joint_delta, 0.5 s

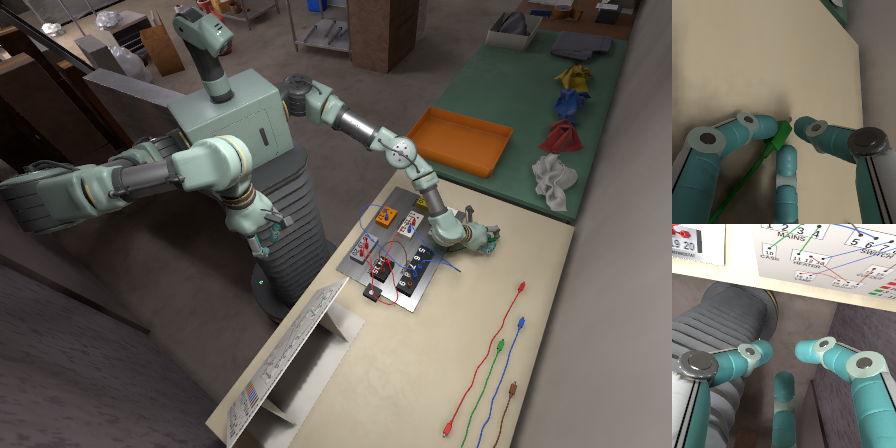R joints 126 30 -104 104 -93 106 -54, 436 -121 400, 0 0 -100, 0 -100 0, 23, tips 0 -19 146, 17 9 147, -17 10 147. L joints 73 28 -128 39 -149 67 101, 650 546 16, 30 76 -57, 22 53 82, 18, tips 0 18 147, 15 -6 146, -15 -6 146. Torso joints 438. Base. Camera 858 -158 947, -53 28 -80, 58 81 -10

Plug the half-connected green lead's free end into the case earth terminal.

R501500500501500500501501t500500500i500500500m500500500 L496499501496501497500482t500497500i484504493m515504493 B500500500
